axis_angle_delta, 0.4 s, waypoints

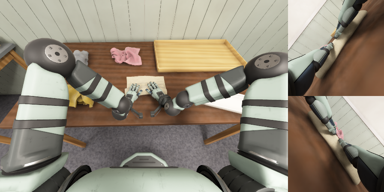R 489 -59 -12, 35 13 -93, 87 32 37, 25, tips 47 87 63, 23 121 82, 3 128 86, -14 121 82. L 476 55 -14, 36 -8 -93, -91 19 -36, 24, tips 47 -87 62, 22 -120 81, 3 -128 86, -15 -122 82. Base. Head 0 55. Camera 126 -1 523, 57 0 -82, 0 -100 0

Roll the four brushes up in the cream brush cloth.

right position: 1.1 0.1 -0.3; rotation: 0.08 -1.00 -0.02 0.4; gripper: 2.5; thumb: -0.1 0.0 0.0; index: 0.0 0.0 0.0; middle: 0.0 0.0 0.0; ring: 0.0 0.0 0.0
left position: 1.1 0.2 -0.2; rotation: -0.41 -0.91 0.01 0.6; gripper: 2.4; thumb: 0.1 0.0 0.0; index: 0.0 0.0 0.0; middle: 0.0 0.0 0.0; ring: 0.0 0.0 0.0
base: 0.0 0.0 0.0
